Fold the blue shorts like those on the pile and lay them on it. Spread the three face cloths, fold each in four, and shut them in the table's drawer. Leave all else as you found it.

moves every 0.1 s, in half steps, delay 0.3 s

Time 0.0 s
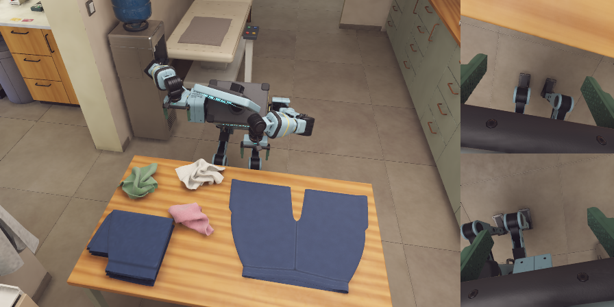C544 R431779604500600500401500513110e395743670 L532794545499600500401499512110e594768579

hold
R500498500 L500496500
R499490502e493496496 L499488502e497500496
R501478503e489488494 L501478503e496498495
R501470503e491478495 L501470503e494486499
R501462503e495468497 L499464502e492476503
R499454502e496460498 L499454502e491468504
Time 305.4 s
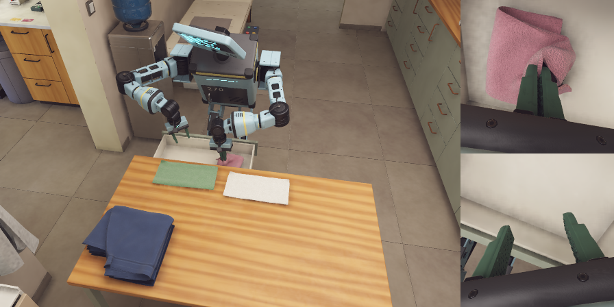C544 R437804591519598505410519462058e364740632 L493819567513599498403513520002e561750577

L477514501495474497500e470504501
L474512502496476500500
L477508501496480500500
L484504501496486498500
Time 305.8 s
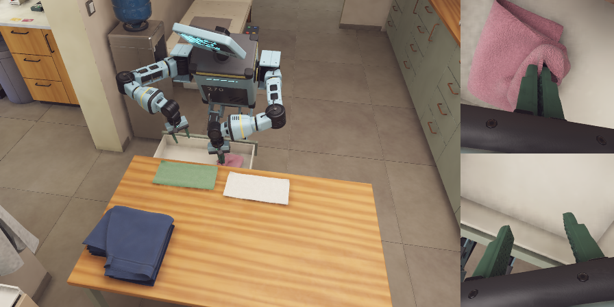C544 R437804591519598505410519462058e364740632 L491823567515599498401515504002e557753577

L492502503498492499500
hold
hold
hold
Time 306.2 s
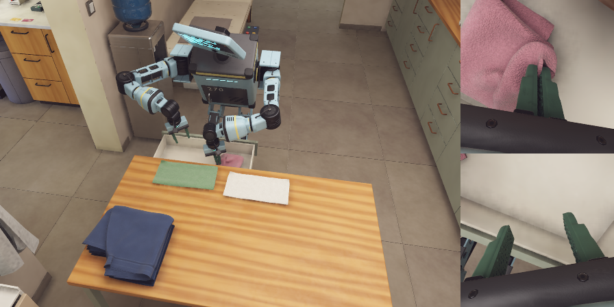C544 R437804591519598505410519462058e364740632 L486825568517598497402517486002e551753577

L505490498502506501500
L512478499504512502500
L519466498503518504500
L524460497504522505500
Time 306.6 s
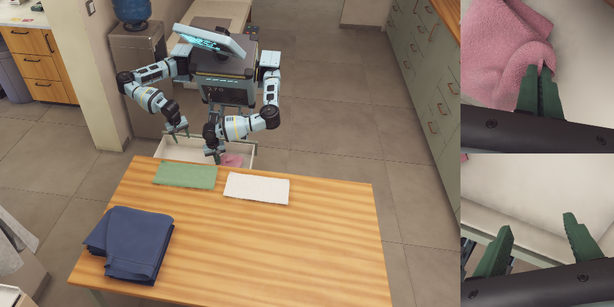C544 R437804591519598505410519462058e364740632 L486825568517598497402517485002e551754577

L527458496504524505500
L529462497504526505500
L531466496504526505500
L531468496506526505500
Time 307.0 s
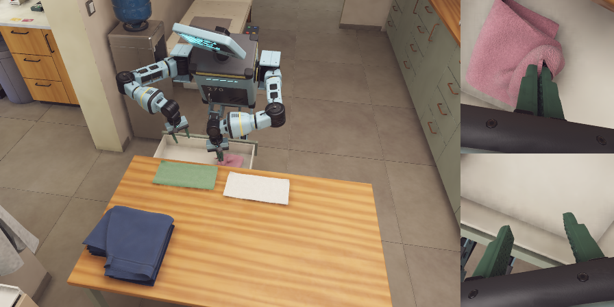C544 R437804591519598505410519462058e364740632 L490817567514599497401514500002e557750577

L533470497505526507500
L535472498503528506500
L535474498503530506500
L535476498503528508500
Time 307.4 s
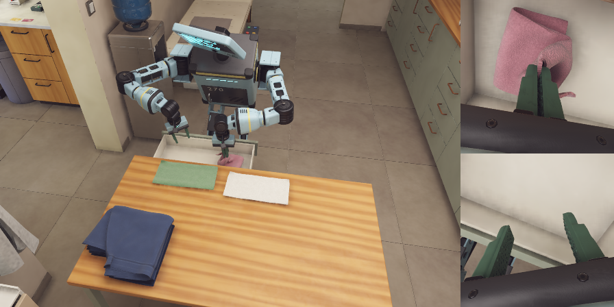C544 R437804591519598505410519462058e364740632 L497810566509600498402509520002e566745577

L536480496503528508500
L536484496503528508500
L532488499503528511500
L530492498502526514500
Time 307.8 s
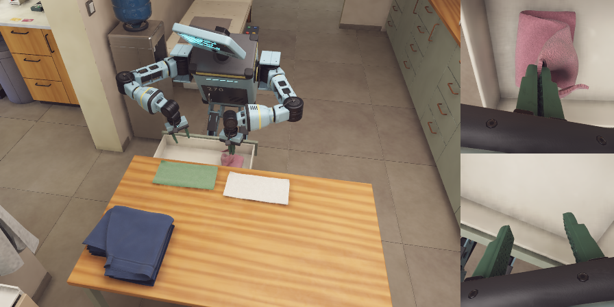C544 R437804591519598505410519462058e364740632 L505804566502600499409503541002e577743579

L530494498502526514500
L530494498502526514500
L528494499499526515500e548498525
L525496499499524515500
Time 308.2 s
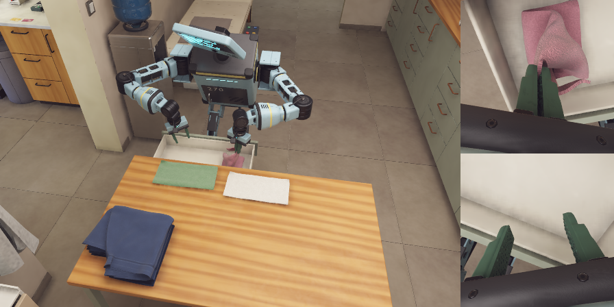C544 R437804591519598505410519462058e364740632 L512802565493600500419494559002e589743583

L521496499501520512500
L513498500502514510500
L507500499500508504500
hold
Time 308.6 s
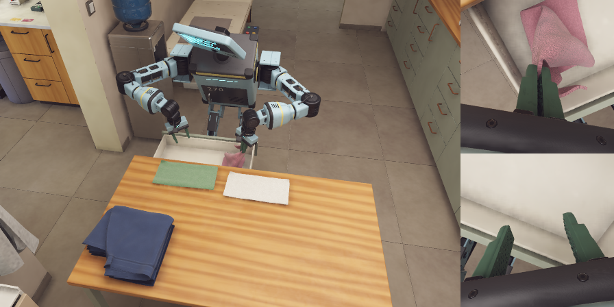C544 R437804591519598505410519462058e364740632 L518800565482598502432486572002e599743588

hold
hold
hold
hold
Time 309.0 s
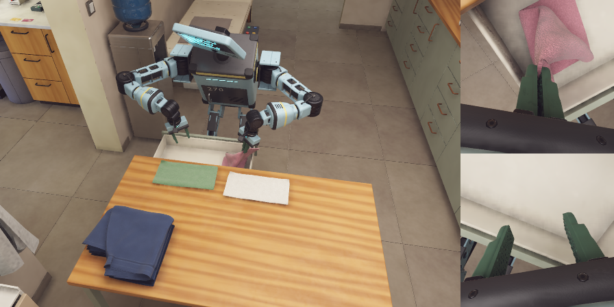C544 R437804591519598505410519462058e364740632 L519800565480598503437484576002e602744590

hold
R506490485499504502500
R511478470498508504503
R519468454496512507500
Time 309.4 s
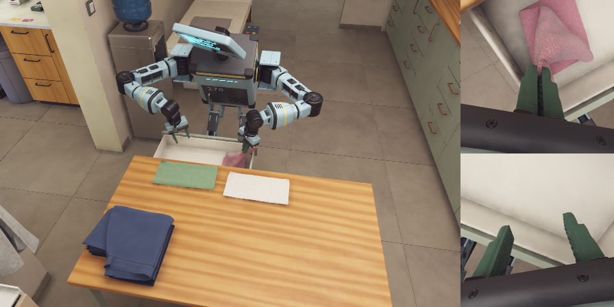C544 R437804591519598505410519462058e364740632 L519800565480598503437485576002e602744590

R524462440494514508500
R529460436494516508500
R530466437494518508500
R533472436493518510500
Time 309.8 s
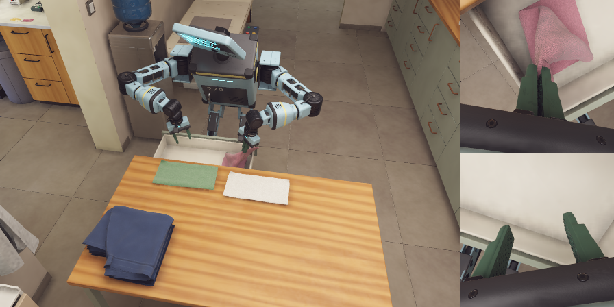C544 R439800585516599503407516467058e368738628 L519800565480598503437485576002e602744590

R533478436493516510500e557476455
R536486440494516508500e557480460
R537492441495516506500e558486462
R543496439495514506500
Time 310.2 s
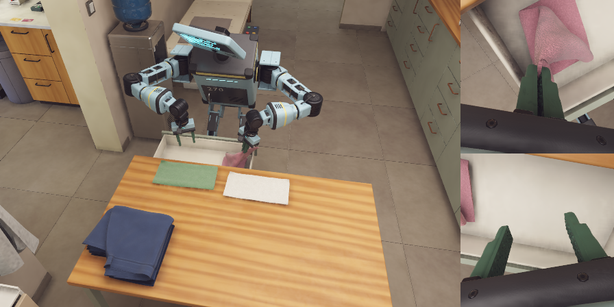C544 R446792571509600496403508479061e378733618 L519800565480598503437485576002e602744590

R548502442496514507500
R553500442496514507500
R554502443495512506500
R554502444495512506500
